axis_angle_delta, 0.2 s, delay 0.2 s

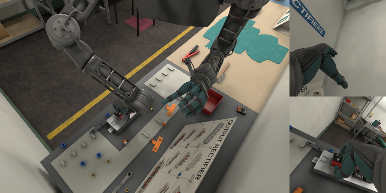R 373 -135 59, 10 -6 -99, -49 -87 0, 25, tips 16 20 107, 16 74 107, 6 45 63, -10 43 56. L 460 93 395, 77 -61 -15, -50 -44 -75, 96, tips 15 12 123, 21 -106 124, 4 -106 125, -13 -107 122. Base. Camera 745 87 805, -56 -16 -81, -30 95 3

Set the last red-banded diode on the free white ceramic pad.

right position: 0.0 0.0 -2.0; rotation: 0.76 -0.65 0.01 0.1; gripper: 1.0; thumb: 0.0 0.7 -0.1; index: 0.1 -0.8 -0.2; middle: 0.0 -0.1 0.1; ring: 0.0 0.0 0.0
left middle: 0.0 0.0 0.0
base: 0.0 0.0 0.0
